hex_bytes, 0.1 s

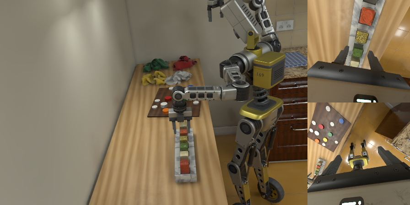R 362 456 2053, 0 100 0, 76 0 65, 110. L 37 822 1286, 0 100 0, 100 0 -7, 57. Base. Camera 974, -6 45 89, 99 13 0

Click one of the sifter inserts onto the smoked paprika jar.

80080080080080080000094D7E17F98037FF80F7A4800800800
